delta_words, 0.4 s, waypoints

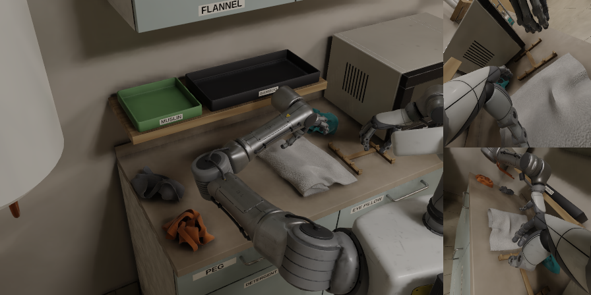R 479 875 1146, -17 98 4, -96 -17 22, 32, tips 15 27 134, 25 75 135, 7 75 136, -11 75 131. L 271 911 1228, -8 99 13, -83 1 -56, 104, tips 6 34 118, 25 -136 118, 6 -136 119, -11 -136 115. Base. Camera 996, 0 61 80, 100 1 0

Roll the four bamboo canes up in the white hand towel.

R right 10 up 10 away 20 cw 13 open 5t500498500i500502500m500502500r500502500 L left 25 down 5 near 35 tipnear 4 cw 4 tipright 4t500496505i500505504m500504504r500506504
